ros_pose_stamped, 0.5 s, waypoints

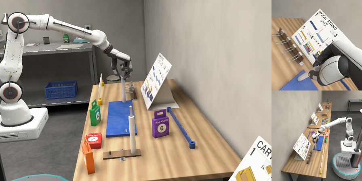R 660 194 182, 2 0 -100, 93 36 2, 10, tips 29 51 177, 27 87 178, 5 78 178, -14 59 88, -31 57 80. Base. Camera 608 -1439 616, 8 95 -31, 99 -10 -5
pose: {position: {x: 0.6598, y: 0.1937, z: 0.1816}, orientation: {x: 0.565, y: 0.825, z: 0.006, w: 0.009}}
gripper: {position: 0.0102}
thumb: {thumb_x: 0.0294, thumb_y: 0.0511, thumb_z: 0.1765}
index: {index_x: 0.0271, index_y: 0.0873, index_z: 0.1779}
middle: {middle_x: 0.0050, middle_y: 0.0779, middle_z: 0.1778}
ring: {ring_x: -0.0138, ring_y: 0.0588, ring_z: 0.0878}
little: {little_x: -0.0312, little_y: 0.0574, little_z: 0.0798}
base: {forward: 0.0000, left: 0.0000, turn_left: 0.000}

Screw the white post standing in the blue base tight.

pose: {position: {x: 0.6592, y: 0.1943, z: 0.1810}, orientation: {x: 0.566, y: 0.825, z: 0.006, w: 0.008}}
gripper: {position: 0.0191}
thumb: {thumb_x: 0.0192, thumb_y: 0.0458, thumb_z: 0.1757}
index: {index_x: 0.0393, index_y: 0.0821, index_z: 0.1770}
middle: {middle_x: 0.0085, middle_y: 0.0890, middle_z: 0.1778}
ring: {ring_x: -0.0139, ring_y: 0.0589, ring_z: 0.0871}
little: {little_x: -0.0308, little_y: 0.0579, little_z: 0.0795}
base: {forward: -0.0001, left: 0.0001, turn_left: 0.000}
